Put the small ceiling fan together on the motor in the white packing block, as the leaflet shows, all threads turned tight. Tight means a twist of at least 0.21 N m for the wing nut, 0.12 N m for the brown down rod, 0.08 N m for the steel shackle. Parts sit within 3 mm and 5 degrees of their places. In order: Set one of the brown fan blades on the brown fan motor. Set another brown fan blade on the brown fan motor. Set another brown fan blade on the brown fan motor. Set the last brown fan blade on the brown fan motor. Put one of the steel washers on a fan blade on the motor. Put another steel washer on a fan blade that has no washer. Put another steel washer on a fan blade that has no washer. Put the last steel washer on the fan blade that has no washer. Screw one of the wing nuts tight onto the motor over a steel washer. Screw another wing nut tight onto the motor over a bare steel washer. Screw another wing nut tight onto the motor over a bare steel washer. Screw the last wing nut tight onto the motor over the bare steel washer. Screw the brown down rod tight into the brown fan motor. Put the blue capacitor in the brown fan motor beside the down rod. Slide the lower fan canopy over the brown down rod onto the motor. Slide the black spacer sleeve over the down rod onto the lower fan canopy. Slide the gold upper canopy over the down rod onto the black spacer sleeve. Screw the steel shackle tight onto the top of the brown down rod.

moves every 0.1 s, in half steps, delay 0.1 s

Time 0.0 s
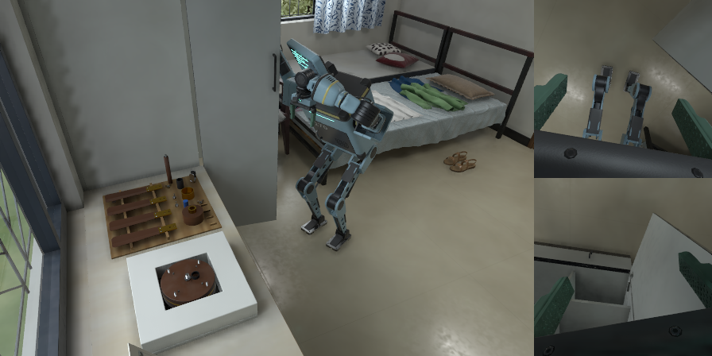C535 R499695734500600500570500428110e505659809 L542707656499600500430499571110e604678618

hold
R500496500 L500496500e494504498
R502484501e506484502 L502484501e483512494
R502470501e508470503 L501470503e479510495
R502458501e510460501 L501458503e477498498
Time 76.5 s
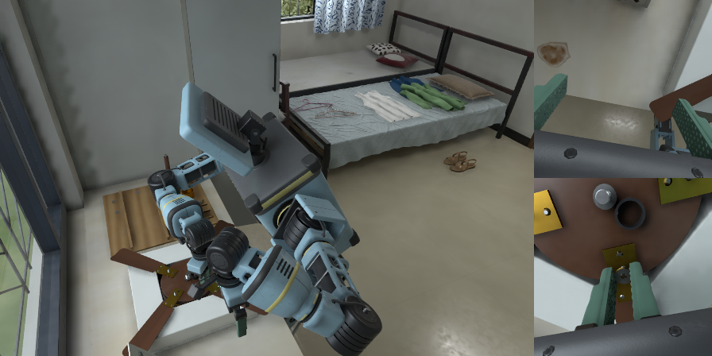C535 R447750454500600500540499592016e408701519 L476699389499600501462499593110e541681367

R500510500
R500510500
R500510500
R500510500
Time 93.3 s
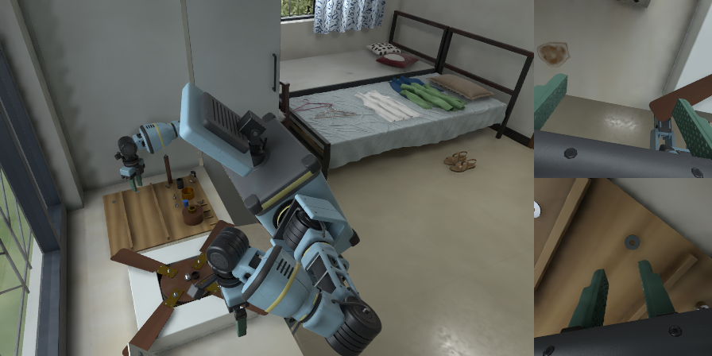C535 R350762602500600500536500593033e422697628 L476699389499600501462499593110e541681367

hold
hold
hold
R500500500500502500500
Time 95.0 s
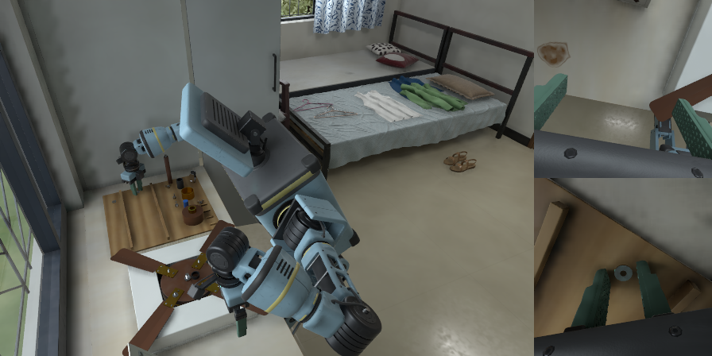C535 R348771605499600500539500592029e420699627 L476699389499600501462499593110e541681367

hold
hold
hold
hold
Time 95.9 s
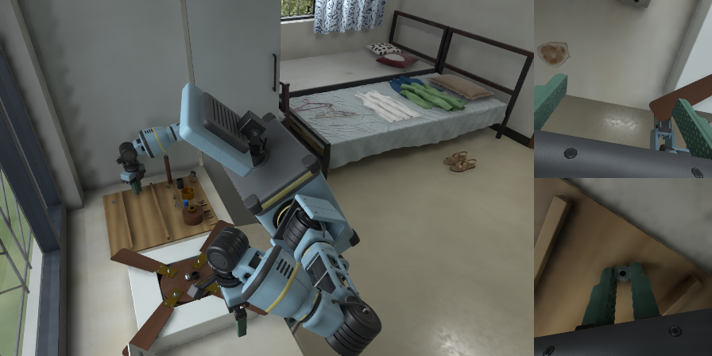C535 R349770603500600500539500592016e420699627 L476699389499600501462499593110e541681367

R546474406
R552478394
R554480391
R556478391e481500481
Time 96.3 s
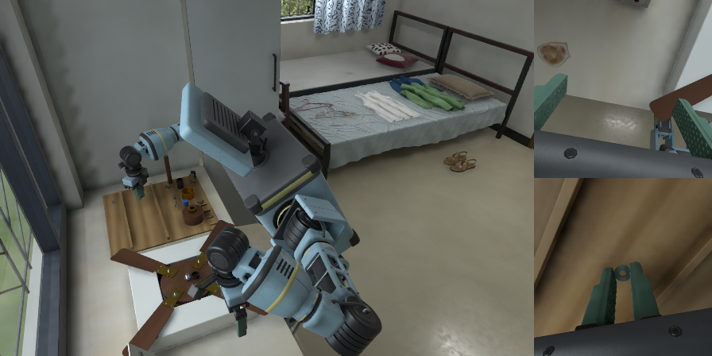C535 R359765583500600500539500592016e421698627 L476699389499600501462499593110e541681367

R556478389e472498472
R555478389
R555480389
R555478389
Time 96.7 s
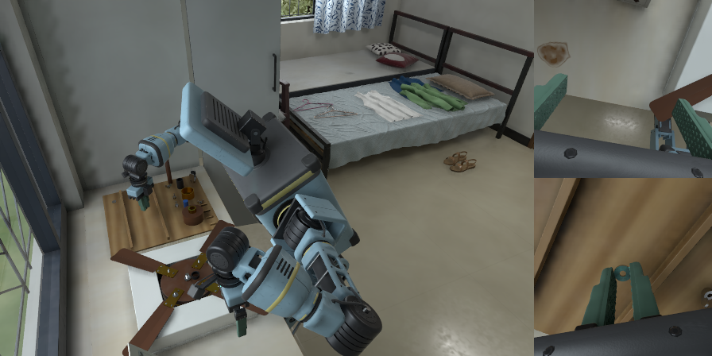C535 R371760559500600500539500592016e415698621 L476699389499600501462499593110e541681367

R554478391
R554478391500500500500e452502426
R554480391
R554480391
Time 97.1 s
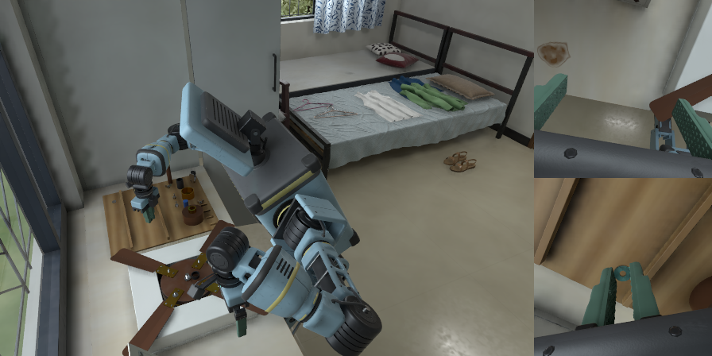C535 R383755534500600500539500592016e405700608 L476699389499600500462499593110e541681367

R554480391500500500500
R554478391
R555478389e472494389
R553480388e480490386
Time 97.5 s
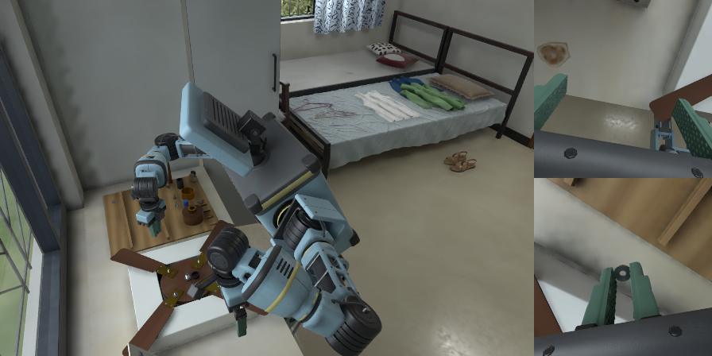C535 R395750510500600500539500592016e396702586 L476699389499600500462499593110e541681367

R552482390e489492383
R554484391
R552486394
R548490404500502502500
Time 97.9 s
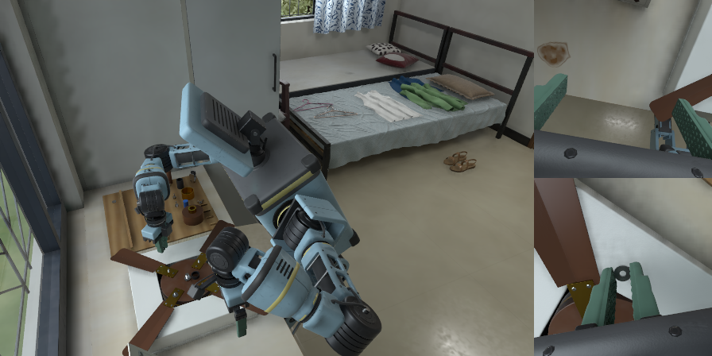C535 R407746485501600500539499592016e394700560 L476699389499600501462499593110e541681367

R537500429
R521508454
R507510479
R501510494498500500500
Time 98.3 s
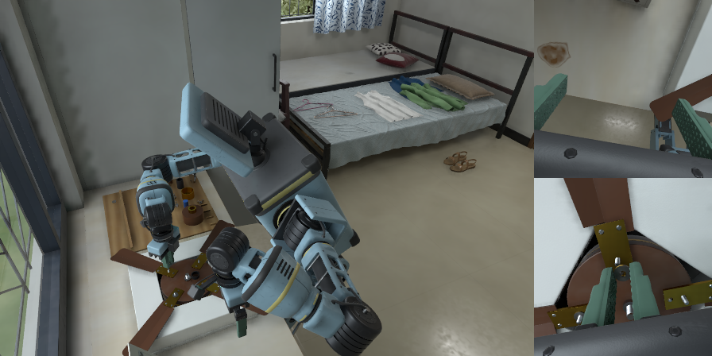C535 R415746469500600501540499592016e397700542 L476699389499600501462499593110e541681367

hold
hold
hold
R498502502
R495504503
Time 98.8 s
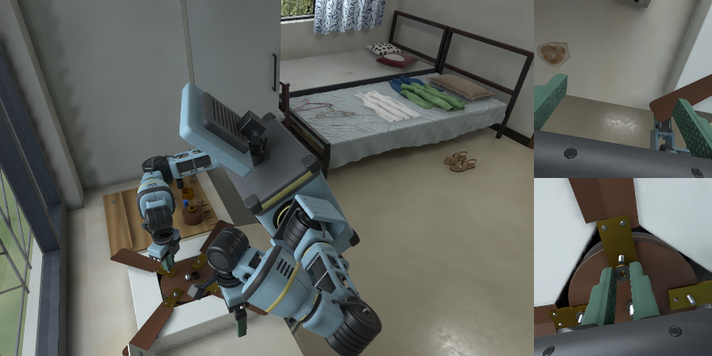C535 R415747468500600500540500592016e397701542 L476699389499600501462499593110e541681367

R493506503
R493506503
R496506501
R498508500
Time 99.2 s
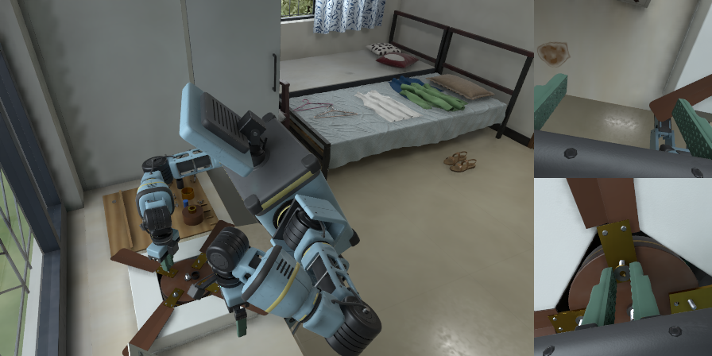C535 R414748469500600500540500592016e397701543 L476699389499600501462499593110e541681367

R500510500
R500510500
R500510500
R500510500
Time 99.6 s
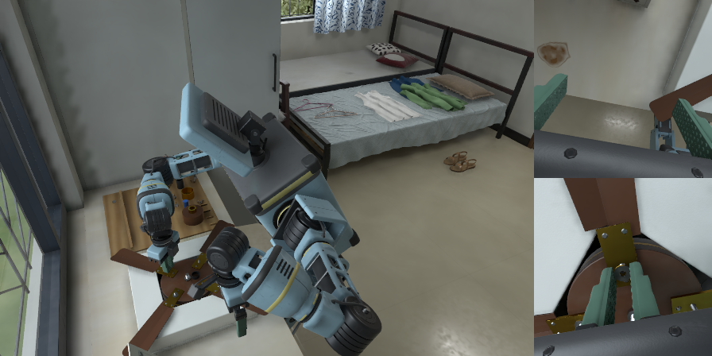C535 R414750469500600500540500592016e397702543 L476699389499600501462499593110e541681367

R500510500
R500510500
R500510502
R500510500
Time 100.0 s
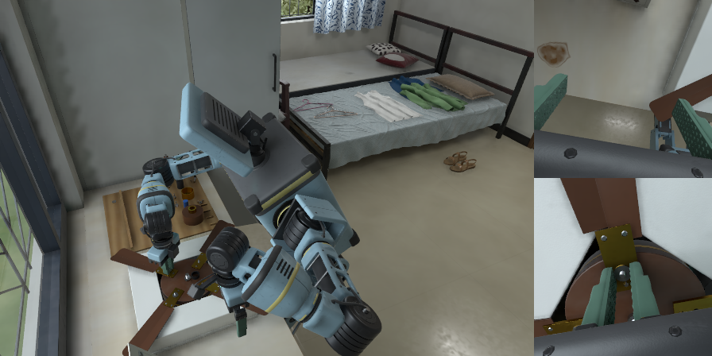C535 R414752469500600500540500592016e397703543 L476699389499600501462499593110e541681367

R500508500
hold
hold
R500502500500500500511
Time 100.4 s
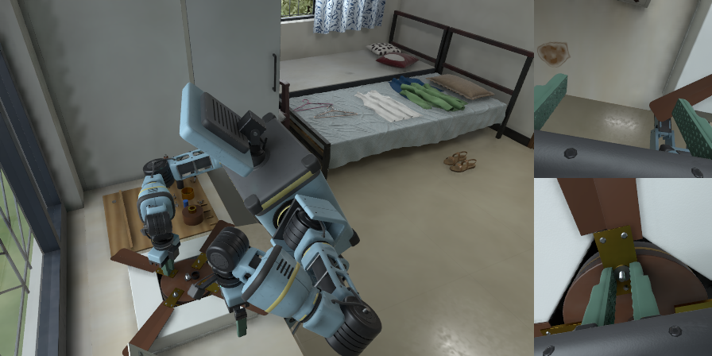C535 R414754469500600500540500592016e397704543 L476699389499600501462499593110e541681367

hold
hold
hold
R498494500
R498480502
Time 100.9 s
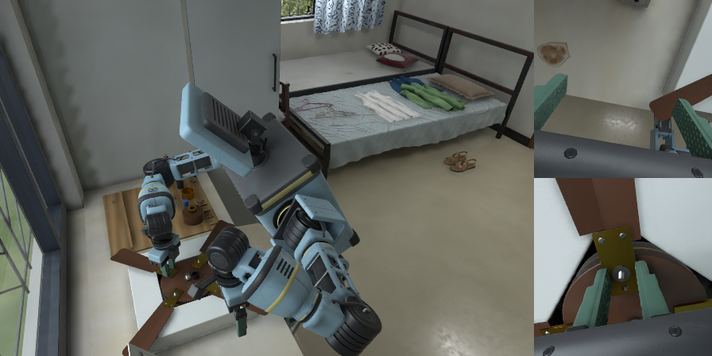C535 R414754469500600500540500592026e397704543 L476699389499600501462499593110e541681367

R490462515500506500500e494476511
R475450535500516500500e487466536
R455456560500526500500
R437474586500536500500
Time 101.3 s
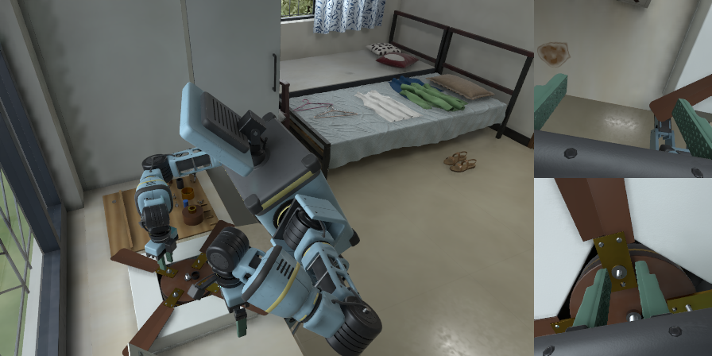C535 R411747472500600500545500589027e395700547 L476699389499600501462499593110e541681367

R427490599500544500500
R424502604500546498500
R424508604500546498503
R425514602502546500500e512498599
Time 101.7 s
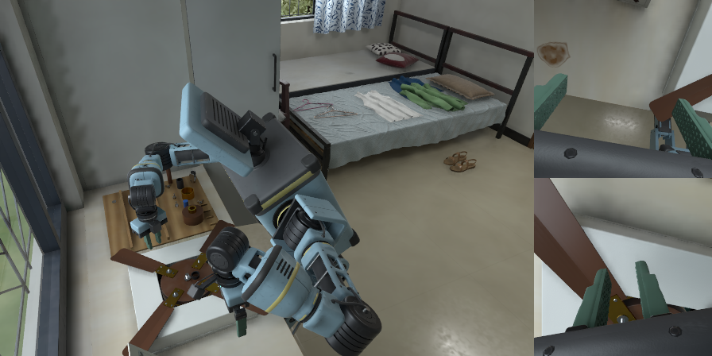C535 R396743493500600499570500571027e393699569 L476699389499600501462499593110e541681367

R425516602502546500500
R423518602500546500500
R425520602500546500500
R425520602500546500500
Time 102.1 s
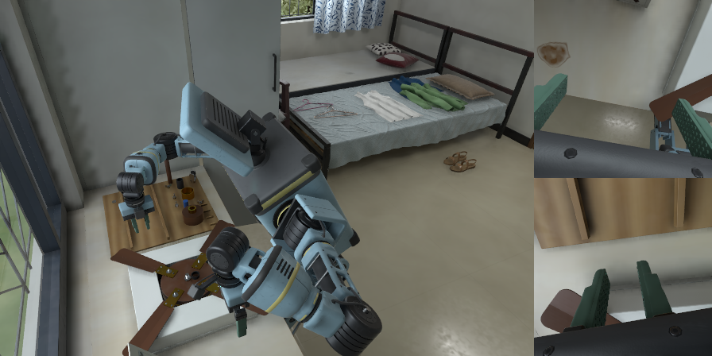C535 R379747516501600500590500543030e397700590 L476699389499600501462499593110e541681367

R425518602500544500500
R425518602500544500503e525496552
R423518602502546502500e520492541
R423520602502546502500e517496533
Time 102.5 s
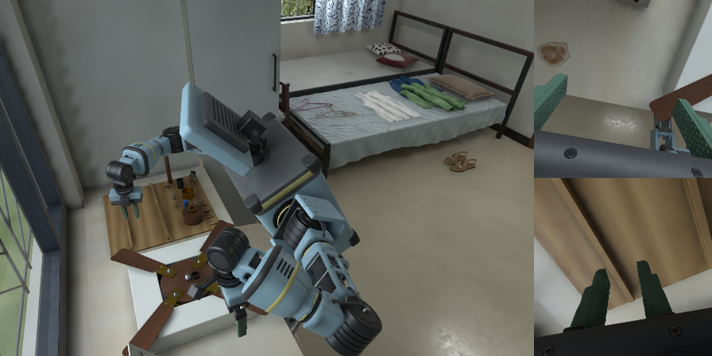C535 R363751539501600499600499510030e403700604 L476699389499600501462499593110e541681367

R423518602500546500500e513500522
R423518602500546500500e508500513
R425520602500544502500
R425520602502544502500
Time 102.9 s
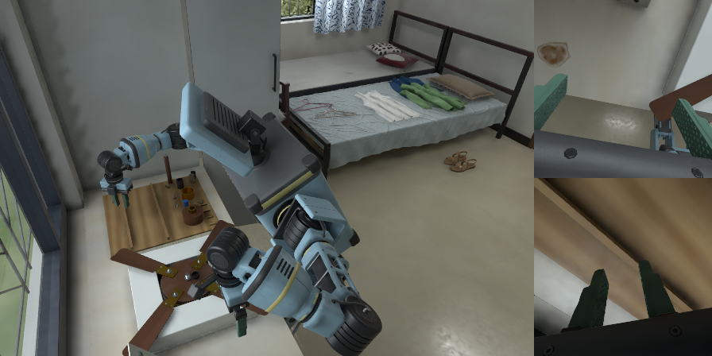C535 R346755562501600499597499474033e406699609 L476699389499600501462499593110e541681367

R428522595502542500500
R436526582500538500500
R451528560500528502500
R471522534502516502500
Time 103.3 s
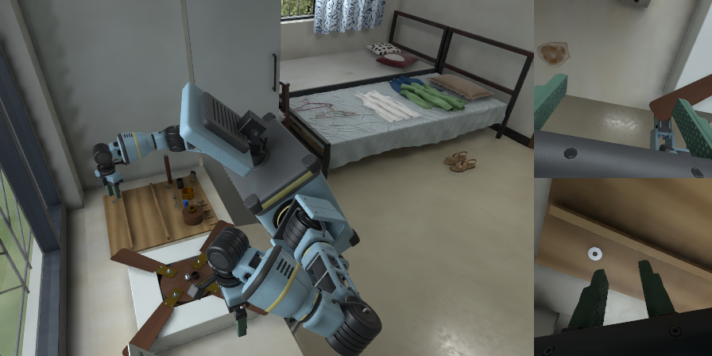C535 R331760583501600499584499445033e404701605 L476699389499600501462499593110e541681367

R488514514
R496506501500502500500
hold
hold
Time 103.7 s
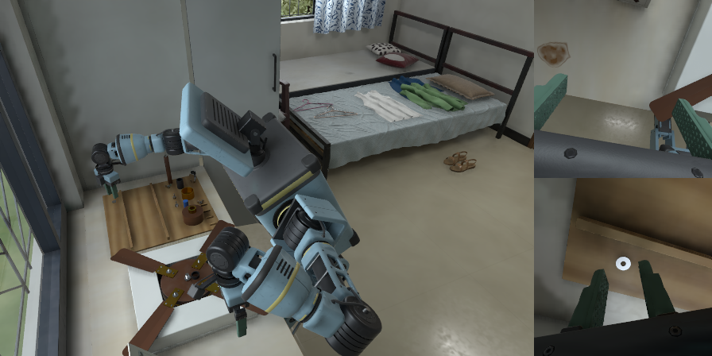C535 R327764588500600500579499439033e402702601 L476699389499600501462499593110e541681367

hold
R500500500
R500500500500498500497
R498504500500494500497
R498512498500488502500
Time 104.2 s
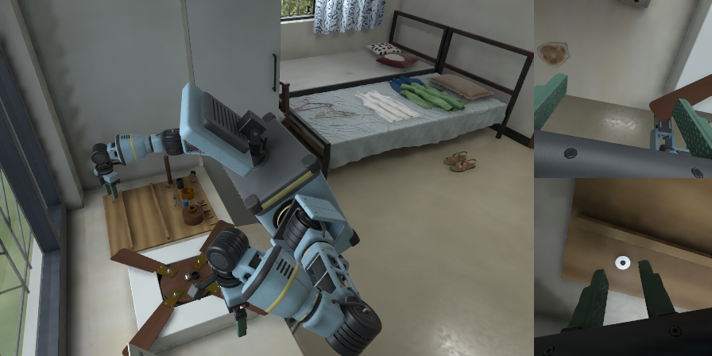C535 R327764588500600500580499440030e402702601 L476699389499600501462499593110e541681367

R498522498502484502500
R498528500502484500500
R498530498500490500500
R498526498
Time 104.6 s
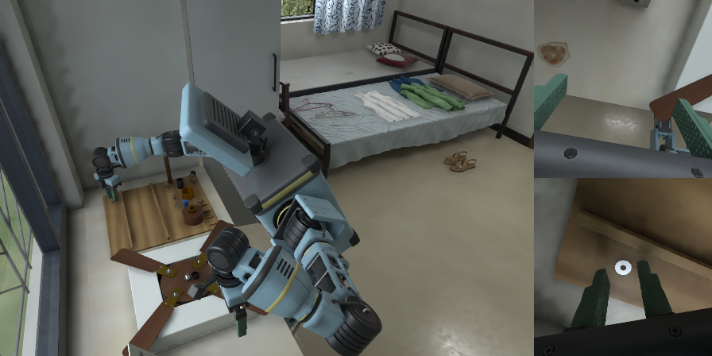C535 R326769588500600500586500449030e402704600 L476699389499600501462499593110e541681367

R500516500500498500500
R500508500
hold
R500500500500500500497
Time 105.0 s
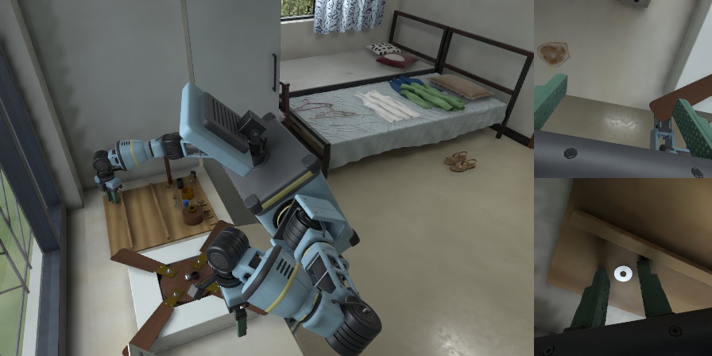C535 R326772588500600500586500450030e402706599 L476699389499600501462499593110e541681367

R500500500500500500478
hold
hold
hold
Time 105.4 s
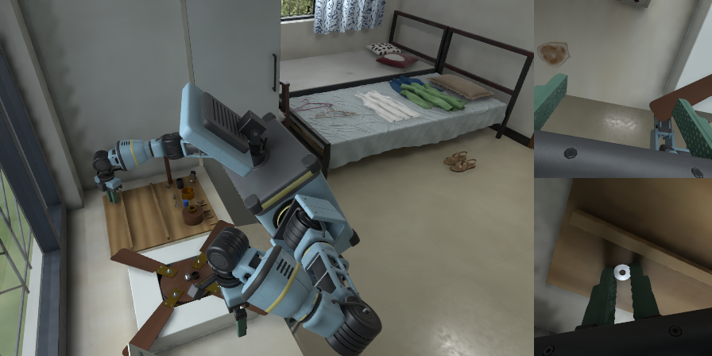C535 R326772587500600500586500450016e402706599 L476699389499600501462499593110e541681367

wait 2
R502486498
R507470493500502500500e506480517
R525456477
R546450458498500498500
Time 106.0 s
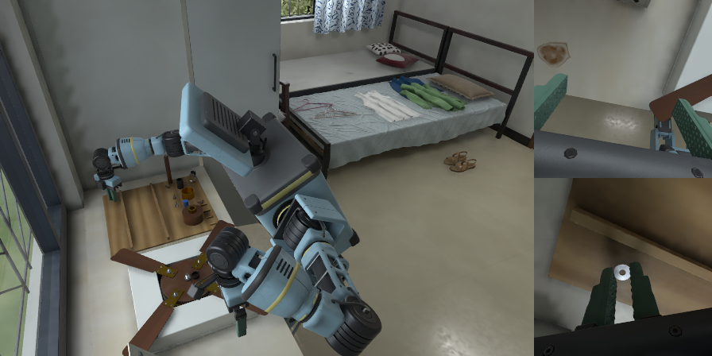C535 R327767586499600500586501449016e402704601 L476699389499600501462499593110e541681367

R566458437498498498500
R580472423500496498500
R589482416
R594484411e513494520
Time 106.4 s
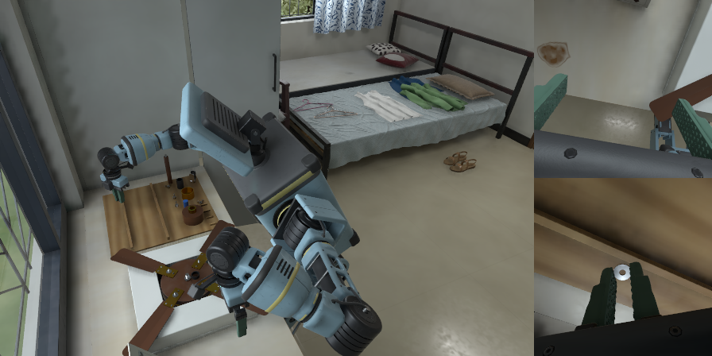C535 R342759572500600500587501451016e407701611 L476699389499600501462499593110e541681367

R596484409498496498500e505494509
R596484407e498498498
R594484407500498500500
R594484407500496500500
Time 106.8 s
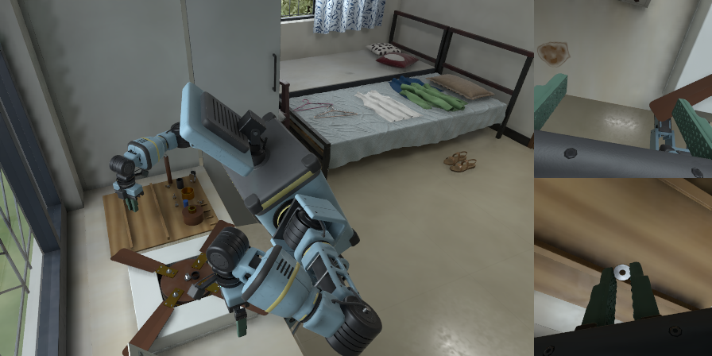C535 R363756551500600500588500452016e409700613 L476699389499600501462499593110e541681367

R594484407
R594484407
R592484408500496498500e469502447
R592484408
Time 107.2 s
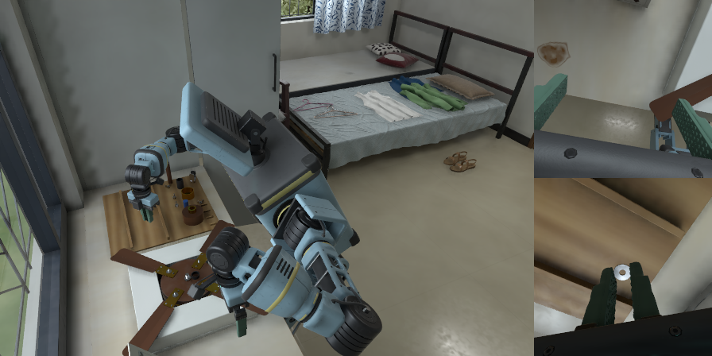C535 R383752531500600500589500454016e405702606 L476699389499600501462499593110e541681367

R594482409500496500500
R594484407
R592486408500498500500
R592488408500496500500e478502390
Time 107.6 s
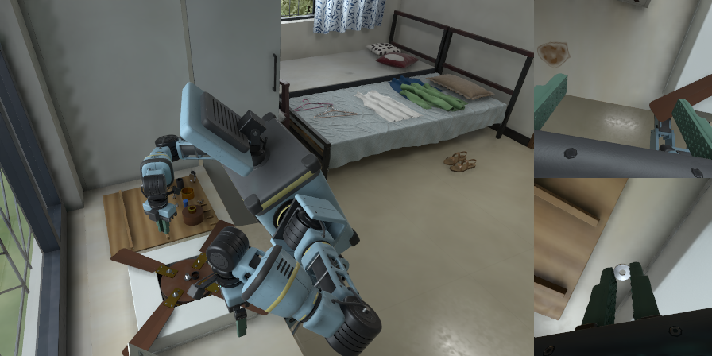C535 R404748510500600500590500456016e397703589 L476699389499600501462499593110e541681367

R594488409e485498383
R592488408498498500500e491478379
R590490412500498500500e499470381
R585492417500496500500e511482384
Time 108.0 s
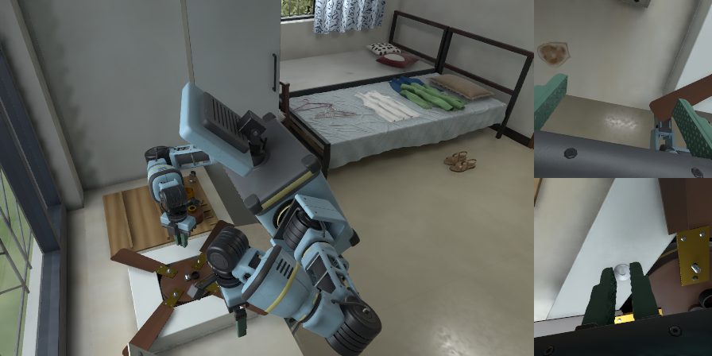C535 R424746490499600500591500458016e394702563 L476699389499600501462499593110e541681367

R566500435e517498410
R543508456
R522512477
R507512493
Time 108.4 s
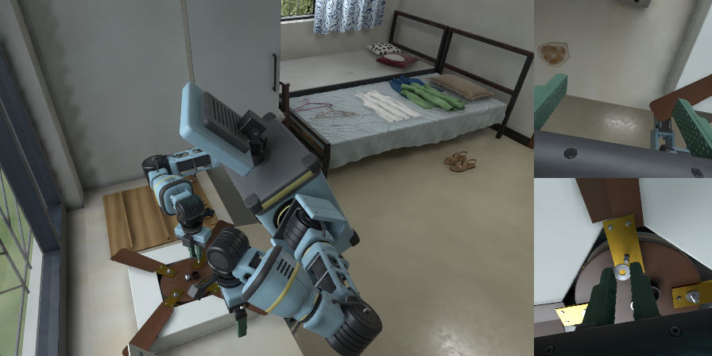C535 R437746477500600500592500460016e397700543 L476699389499600501462499593110e541681367

hold
hold
hold
R500502500
R500506502
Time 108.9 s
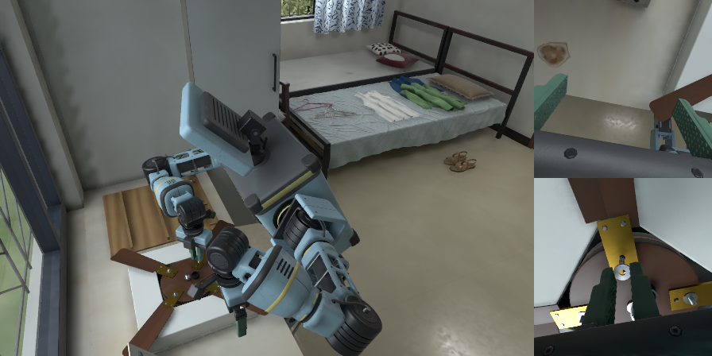C535 R437747477500600500591500460016e397701542 L476699389499600501462499593110e541681367

R501510504
R501510504
R500510502
R500510500
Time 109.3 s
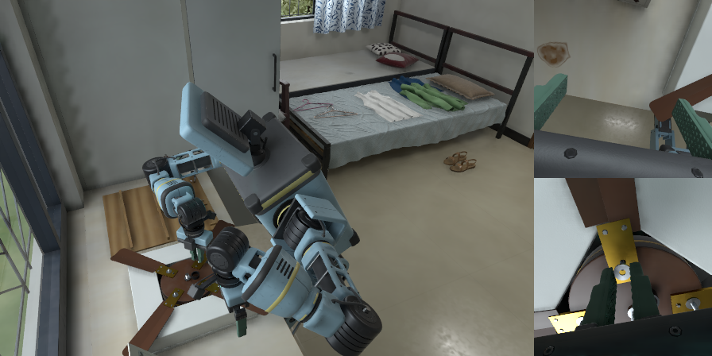C535 R438749478500600500591500460016e397702542 L476699389499600501462499593110e541681367

R500510500
R500510500
R500512500
R500512500
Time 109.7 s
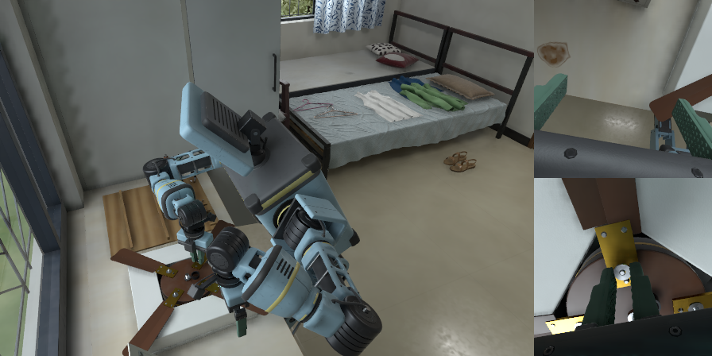C535 R438752478500600500592500460016e397703542 L476699389499600501462499593110e541681367

R500510500
R500510500
R500510500
hold
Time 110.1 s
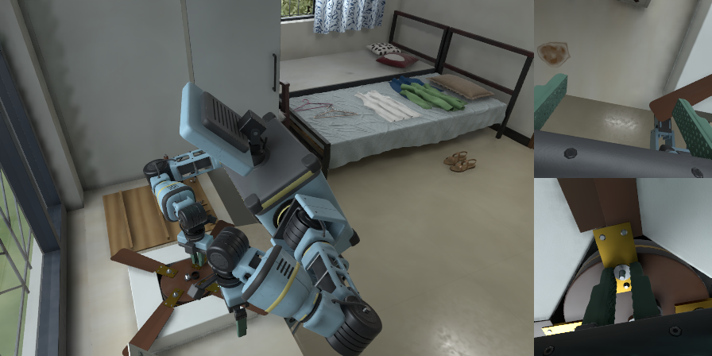C535 R438754478500600500592500460016e397705543 L476699389499600501462499593110e541681367

R500500500
hold
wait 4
R500500500500500500511
hold
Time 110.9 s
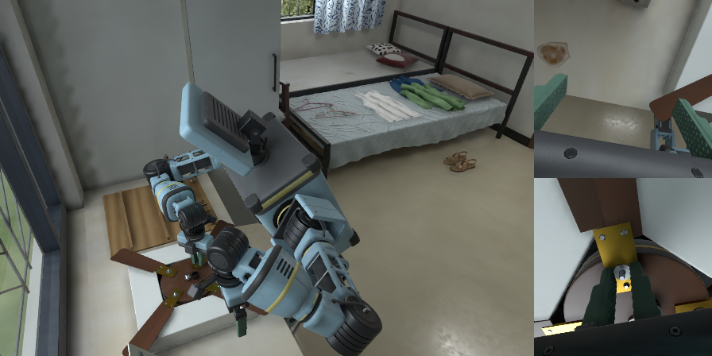C535 R438754478500600500591500460016e397705543 L476699389499600501462499593110e541681367

hold
hold
R498492500
R498478502
R494464515500496500500
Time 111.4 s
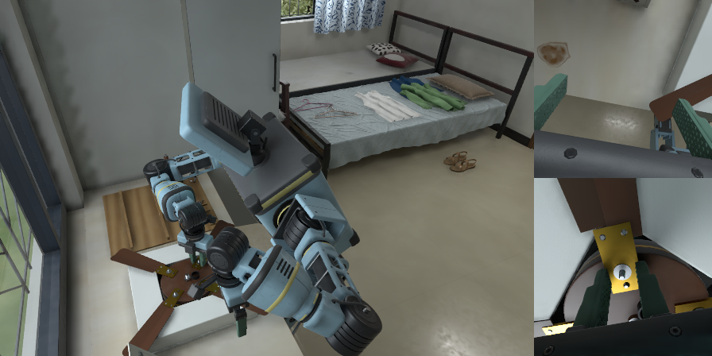C535 R438753478500600500591500460027e397704543 L476699389499600501462499593110e541681367

R487452536500490500500
R477458563500482498500
R465474590500474498500
R458492607500470500500
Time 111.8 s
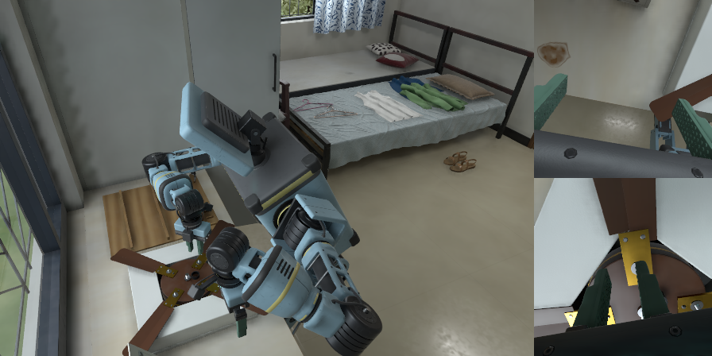C535 R435744485500600499594500467027e395700551 L476699389499600501462499593110e541681367

R455502613502468500500
R451510612502468498503
R446514607500468498500e528498643
R442514605500468500500e540492641
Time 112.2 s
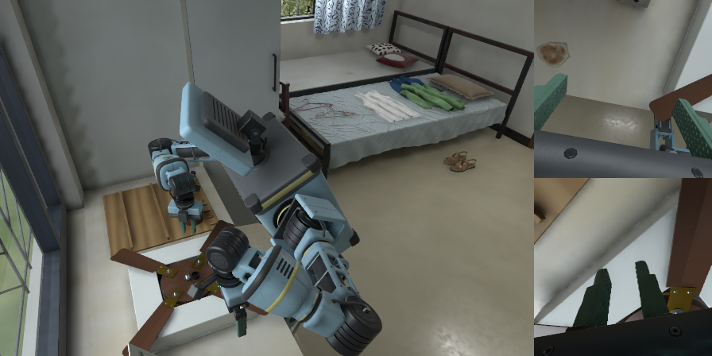C535 R425744509500600499599500490029e395700579 L476699389499600501462499593110e541681367

R438514604502468500500e551492635
R440514607502468500500e563488626
R448514610500470498500
R459514613500470498500
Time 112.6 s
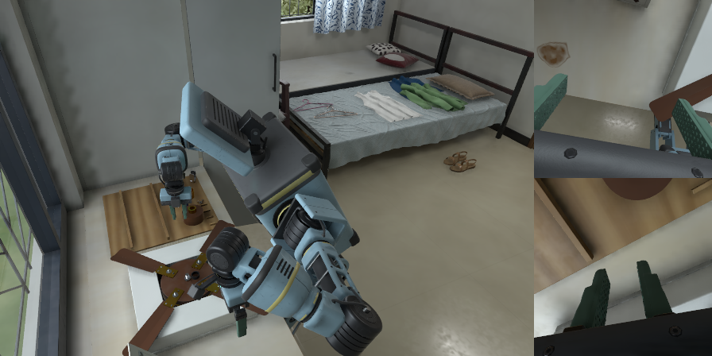C535 R412747533500600500599500514030e406698609 L476699389499600501462499593110e541681367

R469516615500468500500
R475520616500468502500
R475526614500470500500
R475534603502472500500
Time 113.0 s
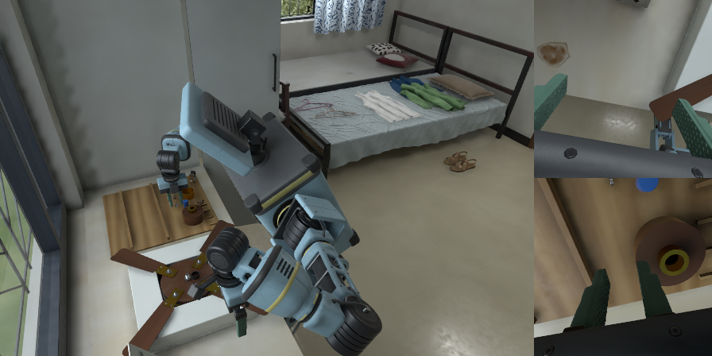C535 R404751558500600499593500536030e426694632 L476699389499600501462499593110e541681367

R476544585502476500500
R480544558500482500500
R488534531500490500500
R497520510
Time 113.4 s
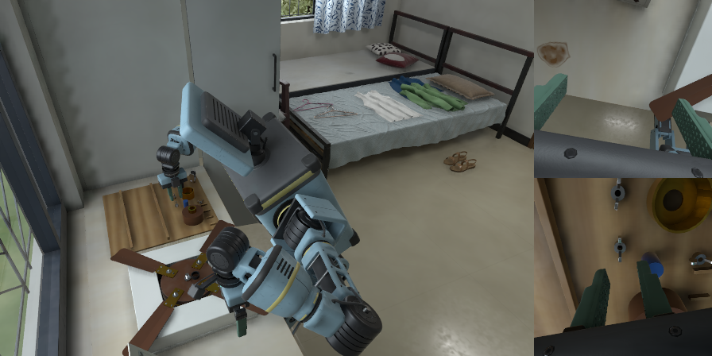C535 R399759577501600500585499552030e440691640 L476699389499600501462499593110e541681367

R500508502
hold
hold
hold
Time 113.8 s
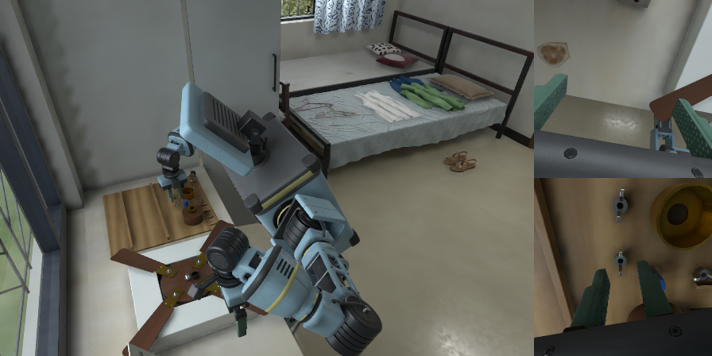C535 R399762579501600500585499553030e440691641 L476699389499600501462499593110e541681367

R498506498
R498514498500502500496
R498526500500504502500
R498534500500504502500
R498532500
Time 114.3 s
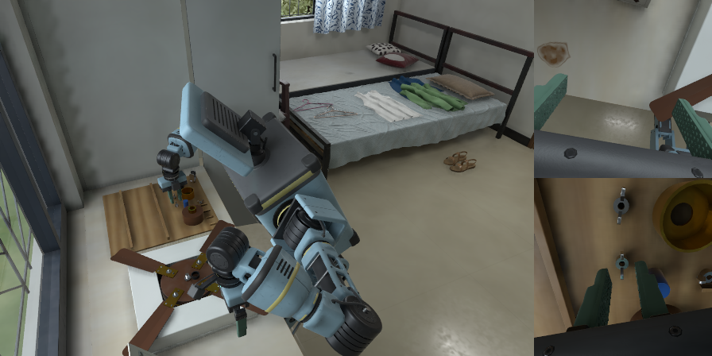C535 R398765579500600500585500552026e440691640 L476699389499600501462499593110e541681367

R498528500
R500518500
R500508500
hold
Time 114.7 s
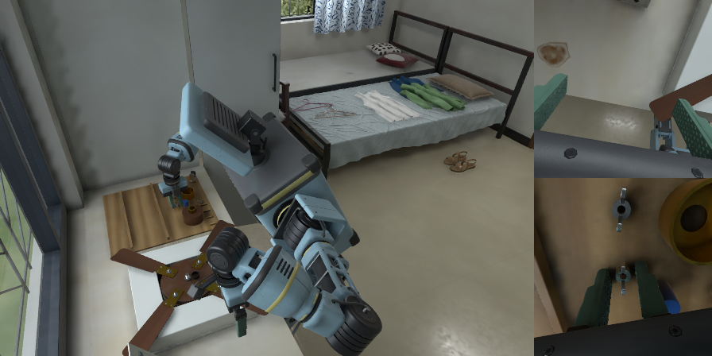C535 R398771579500600500586500551026e438693640 L476699389499600501462499593110e541681367

R500502500
R500502500500500500481
hold
hold
